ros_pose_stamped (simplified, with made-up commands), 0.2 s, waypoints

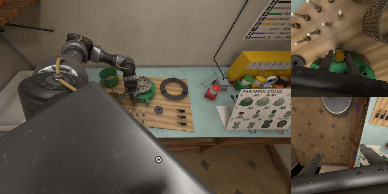R 375 -275 444, 0 0 -100, 48 88 0, 110. L 375 428 84, 0 -1 -100, 11 99 -1, 37. Base. Head 43 56. Camera 102 49 780, 41 39 -83, 69 -73 0
right_pose: {position: {x: 0.3748, y: -0.2746, z: 0.4439}, orientation: {x: 0.248, y: 0.969, z: -0.002, w: 0.001}}
right_gripper: {position: 0.1100}
left_pose: {position: {x: 0.3746, y: 0.4283, z: 0.0843}, orientation: {x: 0.055, y: 0.998, z: -0.003, w: 0.000}}
left_gripper: {position: 0.0367}
base: {forward: 0.0000, left: 0.0000, turn_left: 0.000}
head: {pan: 0.758, tilt: 0.970}

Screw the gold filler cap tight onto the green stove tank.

right_pose: {position: {x: 0.3749, y: -0.2747, z: 0.4439}, orientation: {x: 0.248, y: 0.969, z: -0.002, w: 0.001}}
left_pose: {position: {x: 0.3751, y: 0.4281, z: 0.0842}, orientation: {x: -0.191, y: 0.982, z: -0.002, w: 0.001}}
base: {forward: -0.0002, left: 0.0000, turn_left: 0.000}
